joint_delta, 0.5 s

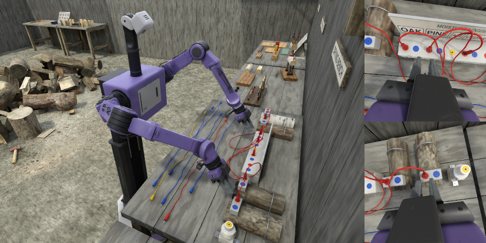R joints 114 36 43 88 -93 -41 71, 680 -241 142, 60 0 -80, 5 -100 3, 22. L joints 132 2 -1 97 33 1 -39, 641 269 127, 58 3 -81, -3 -100 -5, 22. Torso joints 787. Base. Camera 821 -894 883, -41 74 -53, 88 47 -2

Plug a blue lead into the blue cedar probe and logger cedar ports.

R561490504532713323270502 L548456375516445286476503 B500500500
